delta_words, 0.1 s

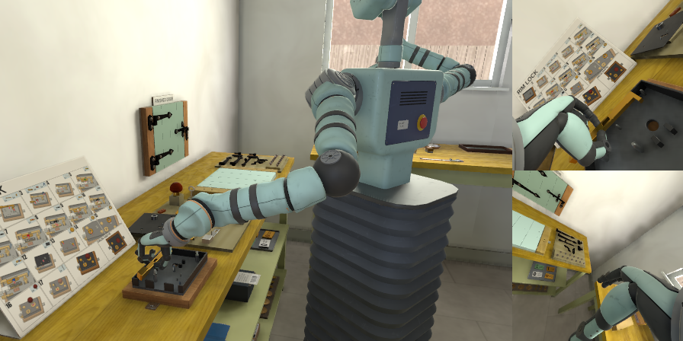R 497 62 1625, 0 100 0, -60 0 80, 81, tips 13 -10 103, 18 89 104, 3 90 105. L -234 440 736, -20 98 5, 95 21 -22, 3, tips 15 -27 90, 15 -48 92, 5 -38 53. Base. Camera 478, 1 27 96, 100 -2 0

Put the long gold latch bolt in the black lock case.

R right 0 L down 2 tipaway 1 close 3t501492497i501506497m500500500 B500500500
